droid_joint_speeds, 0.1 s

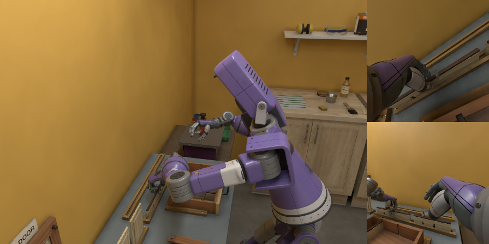R joints -5 44 37 116 113 -47 -20, 412 -324 207, 36 70 -61, 86 0 50, 28, tips 15 25 124, 24 68 125, 6 68 125, -10 40 66. L joints 98 20 -99 94 -145 72 -92, 543 -10 51, 0 0 -100, -100 0 0, 3, tips 16 -38 125, 23 -56 123, 4 -57 124, -10 -40 66. Torso joints 444. Base. Camera 122 1157 1005, 21 -88 -42, -97 -23 -1

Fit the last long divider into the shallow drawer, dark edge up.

[-0.01, 0.00, 0.01, 0.01, 0.00, 0.00, 0.00, 0.71, 0.000, 0.000, 0.000, 0.000, 0.000, 0.000, 0.000, 0.000, 0.000, 0.000, 0.000, 0.000, 0.13, 0.05, 0.07, 0.15, 0.14, 0.13, -0.04, 1.00, 0.000, 0.000, 0.000, 0.000, 0.000, 0.000, 0.000, 0.000, 0.000, 0.000, 0.000, 0.000, 0.000, 0.000, 0.000, 0.00]
